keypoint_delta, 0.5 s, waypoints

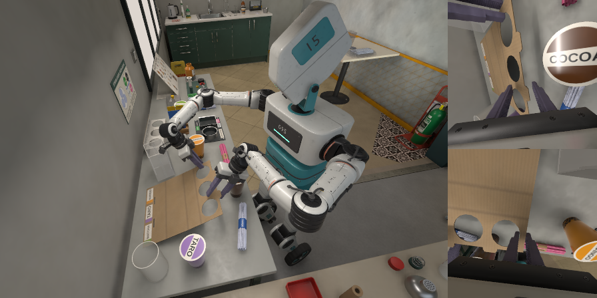R -152 746 706, 40 91 9, -21 0 98, 18. L -72 741 522, -53 84 -12, 82 54 18, 53. Base. Camera 862, -3 68 74, 100 5 0

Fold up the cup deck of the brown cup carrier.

R500500500499500505501500496 L494510499504503501496498499 B500500500
